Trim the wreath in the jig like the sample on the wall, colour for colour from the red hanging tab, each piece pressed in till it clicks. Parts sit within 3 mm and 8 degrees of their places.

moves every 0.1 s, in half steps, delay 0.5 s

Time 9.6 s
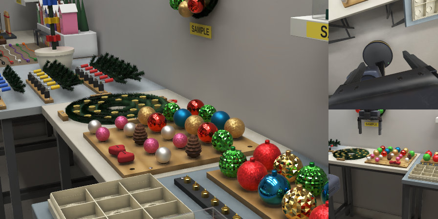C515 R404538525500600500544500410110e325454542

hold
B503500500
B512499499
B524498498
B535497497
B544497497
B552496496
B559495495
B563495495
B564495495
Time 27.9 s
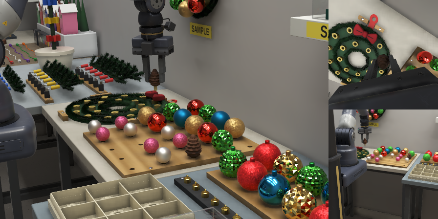C515 R492586647503600506593500462034e437476605

R500498498
hold
R500510498
R500532498
R500542498
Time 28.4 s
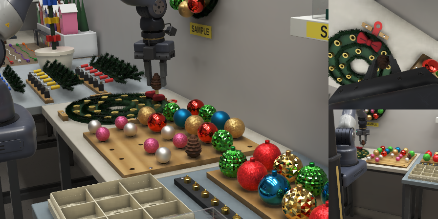C515 R493589650503600506593500462034e438477607

R498538498
R498530498
R498528498
R500522498
hold
R500502498
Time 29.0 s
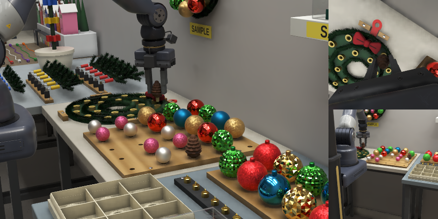C515 R493597650503600506593500462034e441481609

R500492498
R498488498
hold
R498494498
hold
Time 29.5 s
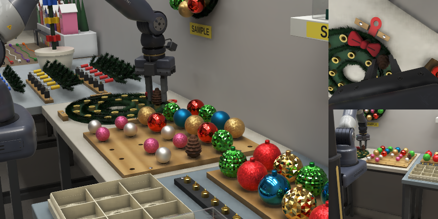C515 R493601650503600506593500462034e443483610

hold
R500500498
R500504498500500500508
hold
R498500498
hold
R500496498
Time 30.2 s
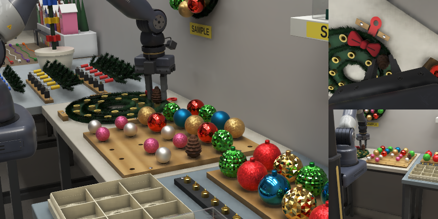C515 R493600650503600506593499462034e442482610

R500480498
R499460494
R498446474
R500442449500502502500
R501452425498504502500
R500470407498506500520
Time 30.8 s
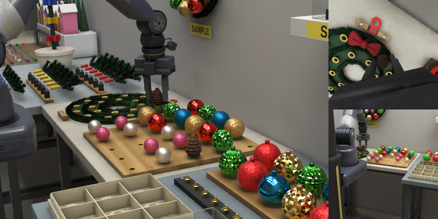C515 R493600650503600506593499462042e442482609

R501482399498506500500
R499490399496506503500
R501496399496506503500
R501498399496504501500
R501500399496504501500
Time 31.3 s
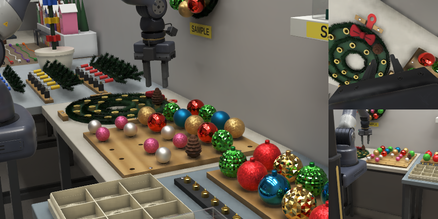C515 R493588640502600505592500461042e437474601

R499502399496506501500
R500504405498506500500
R501506415498506500500
R500510433496504503500
R499514454496502503500
